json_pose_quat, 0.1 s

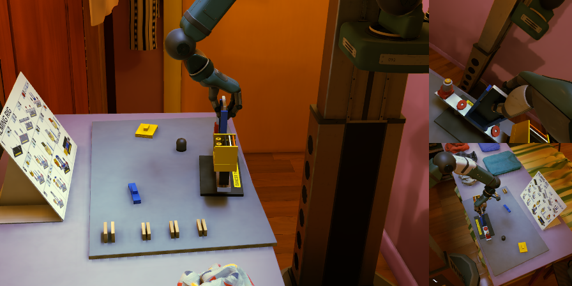R 102 -439 206, -13 2 -99, 3 100 1, 4, tips 16 38 124, 24 57 125, 6 56 125. Base. Camera 1570 -636 885, -88 11 -46, 10 99 4
{"arm": {"position": [0.102, -0.439, 0.206], "rotation": [0.067, -0.013, -0.998, -0.007], "gripper": 0.004, "thumb": [0.016, 0.038, 0.124], "index": [0.024, 0.057, 0.125], "middle": [0.006, 0.056, 0.125]}, "base": [0.000, 0.000, 0.000]}

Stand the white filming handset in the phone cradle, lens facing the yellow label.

{"arm": {"position": [0.102, -0.439, 0.192], "rotation": [0.067, -0.012, -0.998, -0.006], "gripper": 0.000, "thumb": [0.017, 0.053, 0.119], "index": [0.022, 0.051, 0.123], "middle": [0.006, 0.049, 0.122]}}
